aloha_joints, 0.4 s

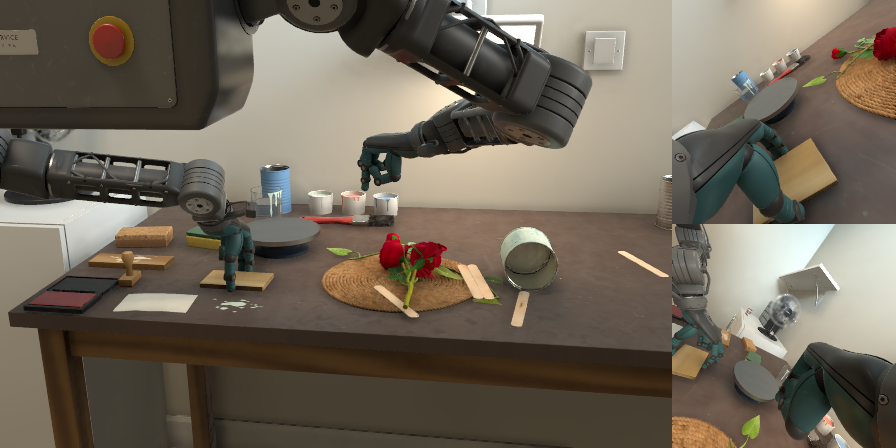R joints 35 55 -51 85 126 -42 -78, 568 -227 159, 20 40 -89, 39 80 45, 0, tips 21 44 80, 18 47 124, 6 43 75, -10 40 66. L joints 37 22 -83 97 2 -74 83, 444 -2 14, 2 -1 -100, -100 1 -2, 71, tips 15 -3 124, 24 -84 125, 6 -93 125, -10 -40 66. Torso joints 405. Base. Camera -791 -404 502, 94 17 -29, 17 -99 -2
[0.646, 0.390, -1.457, 1.687, 0.030, -1.287, 1.456, 0.74, 0.015, -0.003, 0.124, 0.024, -0.084, 0.125, 0.006, -0.093, 0.125, -0.010, -0.040, 0.066, 0.616, 0.957, -0.896, 1.477, 2.199, -0.725, -1.359, 0.00, 0.021, 0.044, 0.080, 0.018, 0.047, 0.124, 0.006, 0.043, 0.075, -0.010, 0.040, 0.066, 0.405, 0.000, 0.000, 0.000]

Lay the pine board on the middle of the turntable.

[0.643, 0.391, -1.459, 1.681, 0.031, -1.283, 1.455, 0.53, 0.016, -0.030, 0.122, 0.023, -0.069, 0.124, 0.006, -0.081, 0.124, -0.010, -0.040, 0.062, 0.616, 0.957, -0.896, 1.478, 2.199, -0.725, -1.358, 0.00, 0.021, 0.044, 0.080, 0.017, 0.048, 0.124, 0.006, 0.043, 0.075, -0.010, 0.040, 0.066, 0.405, 0.000, 0.000, 0.000]
